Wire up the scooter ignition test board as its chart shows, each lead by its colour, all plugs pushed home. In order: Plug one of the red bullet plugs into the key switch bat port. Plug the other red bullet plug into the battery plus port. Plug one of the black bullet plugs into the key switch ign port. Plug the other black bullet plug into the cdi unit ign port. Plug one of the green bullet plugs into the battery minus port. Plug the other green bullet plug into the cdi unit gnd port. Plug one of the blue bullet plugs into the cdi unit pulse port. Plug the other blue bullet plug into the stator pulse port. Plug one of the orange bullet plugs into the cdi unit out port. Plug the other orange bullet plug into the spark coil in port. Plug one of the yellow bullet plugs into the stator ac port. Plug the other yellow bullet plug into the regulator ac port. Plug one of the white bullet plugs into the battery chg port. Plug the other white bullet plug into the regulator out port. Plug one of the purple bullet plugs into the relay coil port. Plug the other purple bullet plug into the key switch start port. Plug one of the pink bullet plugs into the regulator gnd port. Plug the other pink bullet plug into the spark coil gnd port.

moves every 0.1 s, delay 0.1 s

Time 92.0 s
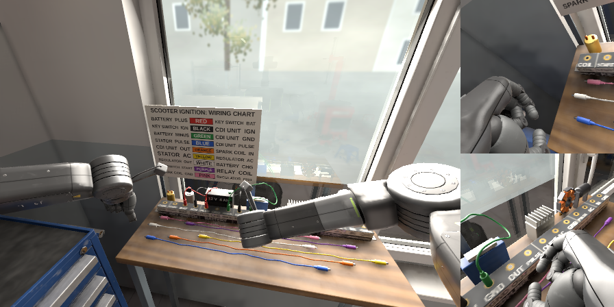C525 R526618363481579558594499533006t518532606i518563608m506544574r490540566l478539560e577549305 L424600350500600500559500419006t517468607i518438608m506456574r490460566l478461559e383536276

R513493487485487494500 L488494489499500502500
R512493487486487493500 L488494489
R512493487486486492500 L488494490499499502500e494497490
R513493487487486492500 L488494490e494498490
R513494486487486491500 L488493490498500501500e493498489
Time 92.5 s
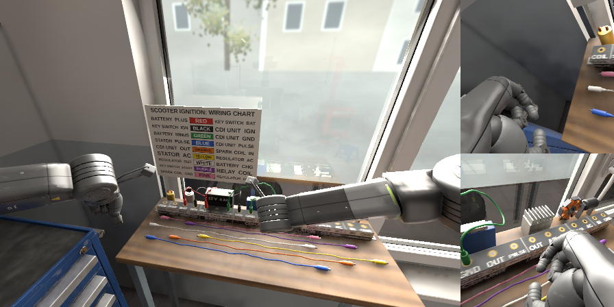C525 R533615355481594529583499556006t518532606i518563608m506544574r490540566l478539560e588540299 L417597345497600498559500419006t517468607i518438608m506456574r490460566l478461559e378535269

R513493487488486491500 L488493489498500501500
R512493487488486490500 L488493489499500502500
R512493487488487489500 L488494489499500502500
R512493487489487488500 L488494490499500502500
R512494487490487489500 L488494490
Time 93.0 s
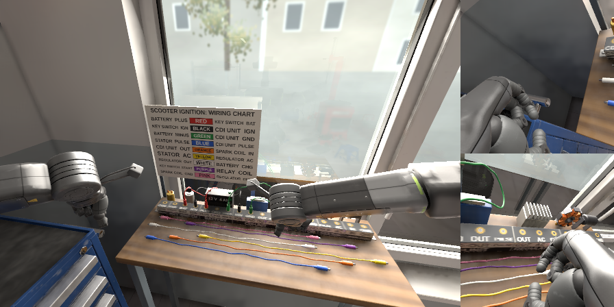C525 R538612348492599508569500573006t518532606i518563608m506544574r490540566l478539560e592536296 L411595341495600496559500419006t517468607i518438608m506456574r490460566l478461559e375536265

R511494488491487489500 L489495491499499501500
R508495491493490492500 L492495493
R506496494496494494500 L495496495499500501500
R504498496498497497500
hold
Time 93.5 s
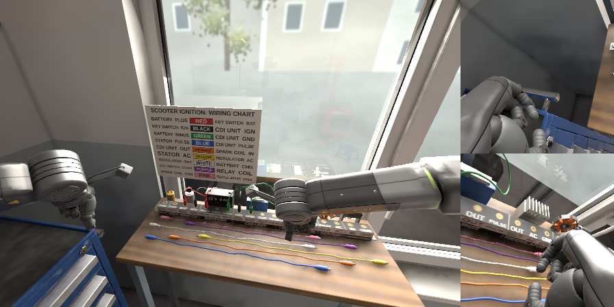C525 R543610344507600496555500583006t518532606i518563608m506544574r490540566l478539560e593533294 L407593337493600495559500419006t517468607i518438608m506456574r490460566l478461559e372537261

hold
hold
B502496496
B506485483
R502500500 B511470467
B515457454
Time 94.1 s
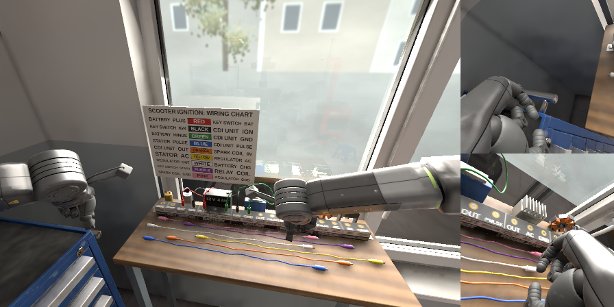C525 R544610344508600496555499584006t518532606i518563608m506544574r490540566l478539560e595533294 L407593338494600495559499419006t517468607i518438608m506456574r490460566l478461559e374537261

B517451448
B516455451
B513465462
L491500494 B508480478
hold
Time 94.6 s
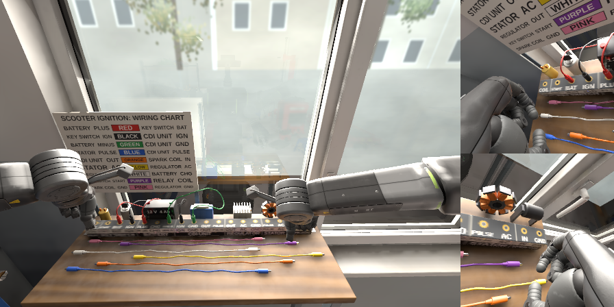C526 R542611343506600495555501584006t518532606i518563608m506544574r490540566l478539560e590532292 L406592337492599494559500419006t517468607i518438608m506456574r490460566l478461559e369536259

hold
hold
hold
hold
hold
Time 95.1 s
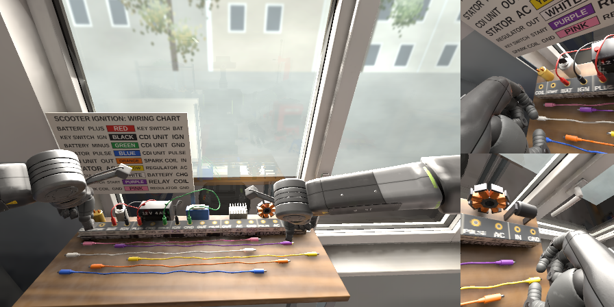C525 R543610344507600496555500584006t518532606i518563608m506544574r490540566l478539560e594533294 L407593337493600494559499419006t517468607i518438608m506456574r490460566l478461559e373537261

hold
hold
hold
hold
hold
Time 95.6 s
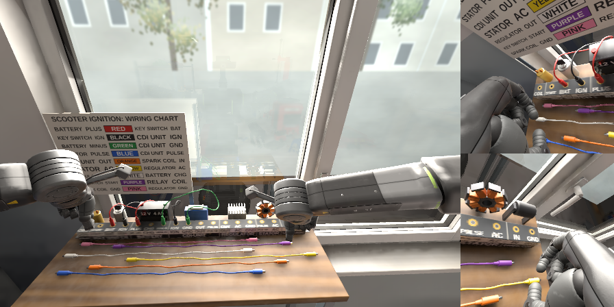C525 R543610343507600496555500584006t518532606i518563608m506544574r490540566l478539560e593532294 L407593337493600494559500419006t517468607i518438608m506456574r490460566l478461559e372537260

R497501497499498499500t499498500i499502500 L497503498499502501500t500503500i499497500
R491502494499495497500 L491509497499505503500
R483503491498491495500 L481519495498509505500
R476505488497488493500 L474526493497512506500
R471507486497485492500 L470531492497514508500e485527481
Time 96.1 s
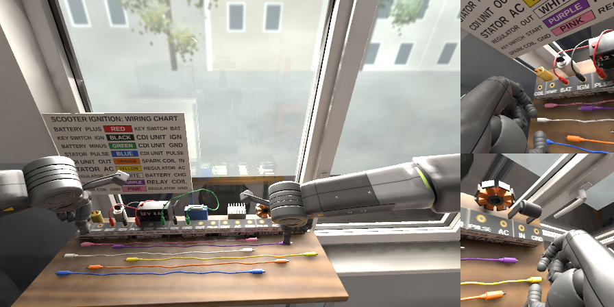C525 R540611342511599495549499587009t517530606i518564608m506544574r490540566l478539560e590532295 L402597336489599493554500416010t517470607i517435608m506456574r490460566l478461559e370539258

R470508485497484491500 L469533492497515509500e485530479
R471509486498484491500 L470533492497516509500e487530479
R474512487498485491500 L472531493498516509500
R478517489499485491500 L476529494499515510500
R482521490499485491500 L481528495499515510500
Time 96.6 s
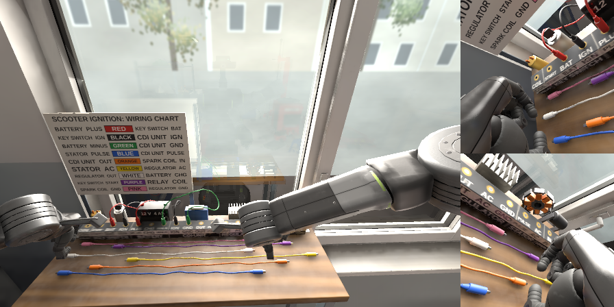C525 R526616335528596495525498597009t517530606i518565608m506544574r490540566l478539560e576532301 L387613333473596493530501405010t517471607i517435608m506456574r490460566l478461559e364553248

R485522492500485491500 L484526495500515509500
R486521493500486492500e478515509 L486524495500514509500
R489517494500489494500e486519508 L489518496501511507500
R493511496500493496500e494517506 L493512497501507504500
R498505497501496498500 L497505498500503502500
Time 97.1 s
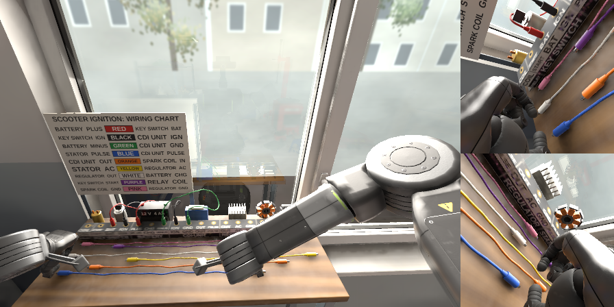C525 R518626332542591502500497600009t517530606i518565608m506544574r490540566l478539560e564538306 L378626332457591500506503400010t517471607i517435608m506456574r490460566l478461559e362558242

L500501499500501501500
R501500499
hold
hold
hold
R501502500500501500500 L502502499
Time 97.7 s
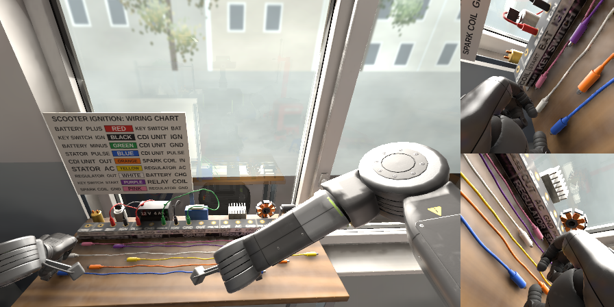C525 R518628332544590505497496600009t517530606i518565608m506544574r490540566l478539560e564541307 L377628331456590502503503400010t517471607i517435608m506456574r490460566l478461559e362558241

R501506500e498502502 L503506499500501500500e500506500
R500512501500502500500e503523505 L504511499e501508501
R500515501500502500500e506533506 L504514499500501500500
R501516500500502500500e506532505 L504515500
R502515500500501500500t500502501i500497500e501521503 L503514500500501500500t500497500i500504500
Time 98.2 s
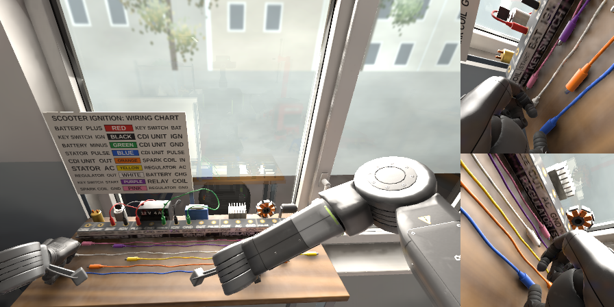C525 R517633332544590503500497600009t517530606i518565608m506544574r490540566l478539560e565550308 L378633331456590502502503400010t517471607i517435608m506456574r490460566l478461559e362561242

R501511499t501504500i501495500e499512501 L501511499t501495500i501506500
R501509499e498508501 L500509498t500495500
R500505499t500503500i500495500 L500505499i501506499
R501504499i500495500 L501503499i501506500
Lt500503500i500503500
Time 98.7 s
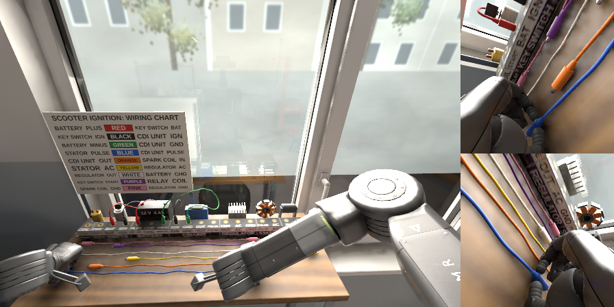C525 R517637332544590503500496600002t517534606i518559608m506544574r490540566l478539560e565554309 L378637332456590503501504400002t517466607i519442608m506456574r490460566l478461559e362561244

Rt500498500i500499500 Lt501501499i500502499r500500499
Rt501501499i501498499m500500499l501500499 Lt501496497i500503497m500500497r500500497l501499498
Rt501504497i501495497m500500497r500500497l501500497 Lt501493497i501505497
Rt501506497i501494497 Lm500500497r500500497l501500497
Rt501507497i501493497m500500497r500500497l501500497 Lt501494498i501507498m500500497r500500497l500500498
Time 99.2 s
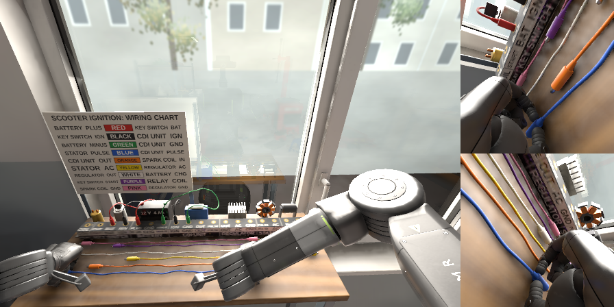C525 R517637332544590503500496600001t518535605i519558607m506544572r490540563l479539557e565554309 L378637332456590503501504400001t517466605i519443607m506456571r490460563l479460557e362561244

Rm500500497r500500497l500500498 Lm500500497l500500498
Rm500500497l500500498 Lt501493497m500500497r500500497l500500498
Rm500500497r500500497l500500498 Li501508497m500500497l500499498
Rm500500497r500500497l500501498 Lm500500497r500499497l500499498
hold
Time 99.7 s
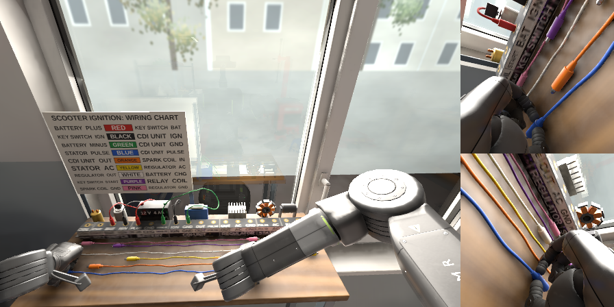C525 R517637332544590503500496600001t518535605i519558607m506544567r491540559l479540554e565554309 L378637332456590503501504400001t517466606i518443607m506456566r490460559l478459554e362561244

R500499499i501492497m500500497r499501498l500501498 L501499498m500500497r500499498l500499498
R500496499 L502495498
R499490499 L503486498m500499498r500499498l500499498
R498483499t500506498i501493497m500501498r500501499l500501499 L505476499t501494497i501506496
R498479499t500503499i501496498 L511470500500498500500t501496498i501504497r499499499
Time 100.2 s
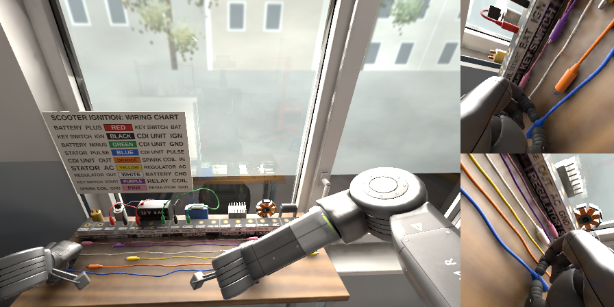C525 R517635332544590503500497600001t518535606i518557608m506544564r490540557l478541552e565553309 L379634331456590502501503400001t518466606i518444608m506455563r490458557l478458551e362561243

R499476499500501500500m500501500r500502500 L519468502500495499500t500497499i500503498m500500501
R504476501500502501500 L530469506500492498500r500499501l501501501
R511476504499504501500m500500502l501500501 L540471509499488497500m500500502r500500501e511485536
R519477507499508502500 L548473510499485496500i501504498r500500501e518481548
R527478510499511503500 L552474510499483496500l500500501
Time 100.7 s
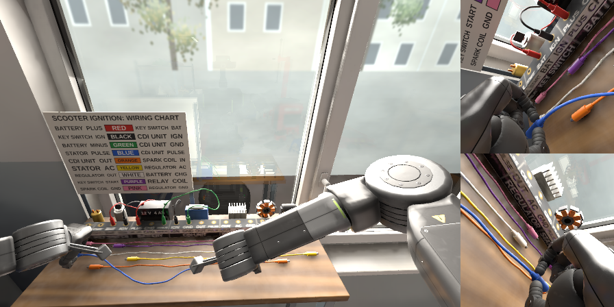C525 R520623334543590500506498600002t518534606i519557608m506545565r490542557l479542552e570545307 L394619334461592495517502402001t517466606i518443608m506455565r490458557l479459552e366556255

R532479512500512504500 L553475510500483496500t501496498i501505498
R534478512500513504500 L552474511500483495500t501495497i501505497m500500499r500499499l500499500
R534478511500513504500 L551475511501484495500t501496498i501505498m500500498l500499499
R534478511500513504500 L550477512502484494500t500497499i500504498m500500499l500500499
R533478512500513504500 L547481513503484492500i500503498l500501500
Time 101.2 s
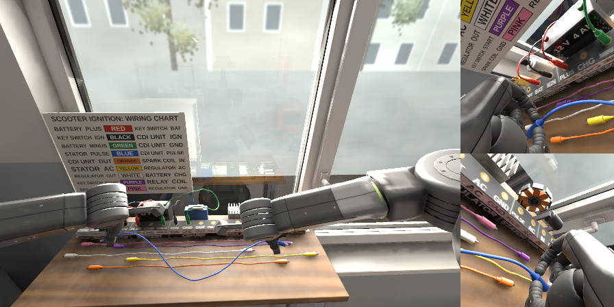C525 R535613339535593491528499596002t518534606i519557608m506545565r490542557l479542552e584541301 L420607340472595487545501411001t518466606i519444608m506455563r490457557l478458551e381548278

R533478512501513504500 L544485516505485490500i501504498m500500501r500501501
R531480512502512505500 L540488518507487489500t500496498l501500500
R529484512502511506500 L539490520508487488500t500495498i501505497m500500499r499500500
R525487513503511507500 L538492520510487488500t501494497i501506496e524498518
R521491514504510508500 L538493520511487488500t501495498i501505497r500499499
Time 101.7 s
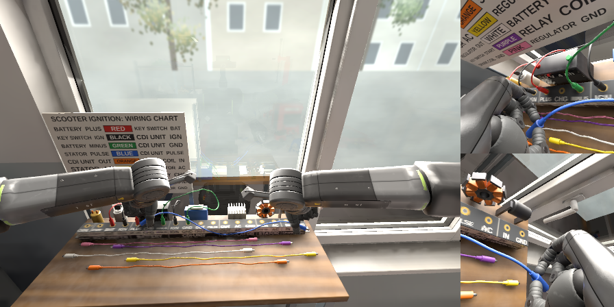C525 R548605345525596487545500589002t518534606i519557608m506545565r490542557l479542552e594539295 L439602348491599492564500423001t518466606i519444608m506455564r490458557l478459552e392547288

R519493514506509509500 L537492520511487489500t501494497i501506496
R519495513506509509500 L537492521511487489500t500495498i501505497l500500499
R518494513507509509500 L537492521512487490500t500494497i501506497r500500499
R518494513507509508500 L538492520513487490500t500493497
R517494513507509508500 L536493519514487491500t501494498
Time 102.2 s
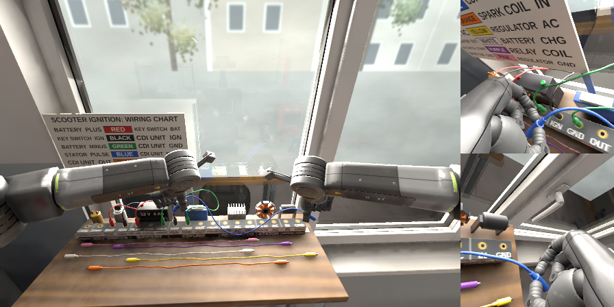C525 R557603353508599494559500581002t518534606i519557608m506545565r490542557l479542552e602541290 L459600360509599511579500439001t518466606i519444608m507455563r490457556l478459551e405548297

R517494513507510508500 L533495517514487491500t501495498i501505497
R517494514507510508500 L528499513515488492500t500497499i500504498
R517494514508509508500 L521503507515489492500m500500501r500500501l500500501
R517494514508509508500 L514508502516489493500m500500502
R516494513508509507500 L509511498517489493500l501500502
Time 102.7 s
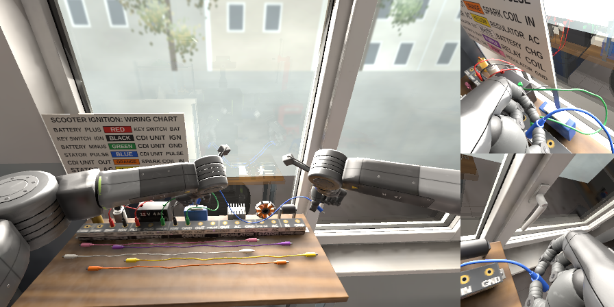C525 R566600361492599507573501569002t518534606i519557608m506545565r490542557l479542552e608544285 L474599368518590541591500459001t517466606i518443608m506455564r490457557l478459551e418552303

R517494513509509507500 L507513497517490493500
R517494513509509507500 L507514497517490494500
R516495512509509507500 L508513497517490495500e512512504
R513495512509509506500 L508513496518490496500e519506505
R506499509510509506500 L507513497518489496500e521508505
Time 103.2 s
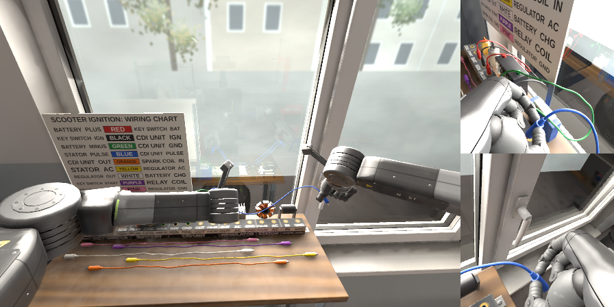C525 R574598369483596524582501557002t518534606i519557608m506545565r490542557l479542552e612547282 L478606368516571568597501476001t517466606i518443608m507455565r490457557l479459552e424558305

R495502506510508506500 L507513497517489496500e526507505
R485508501510508506500 L507514497516490497500e528504504
R478511498511507506500 L506513498516491498500e530501503
R474514497511507505500 L505514500514492499500e528506502
R473515496511507505500 L503514502511494499500
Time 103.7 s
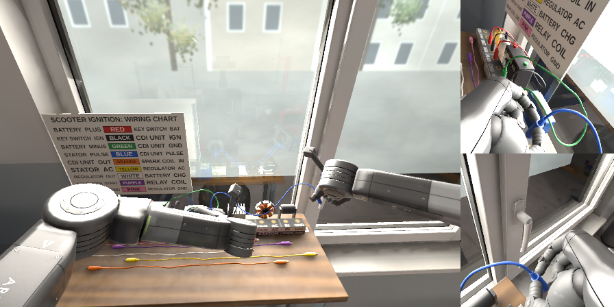C525 R569602371478589541589500546002t518534606i519557608m506545565r490542557l479542552e612549283 L481611368507551586600501492001t517466606i518443608m507455565r490457557l479459552e434560306

R473514497511508505500 L502514505506496500500
R475513497511507505500 L500513508
R478511497509506504500 L499511507
R484508497506504502500 L498508505
R490504498504502501500 L499504502
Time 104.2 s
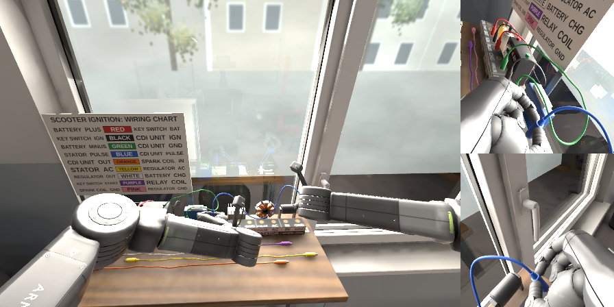C525 R557609371478578559594500535002t518534606i519557608m506545565r490542557l479542552e606556290 L482618372503544590600501496001t517466606i518443608m507455565r490457557l479459552e441566306

L499501501
hold
L499499499
hold
L499499499501500499500
hold
R498498499
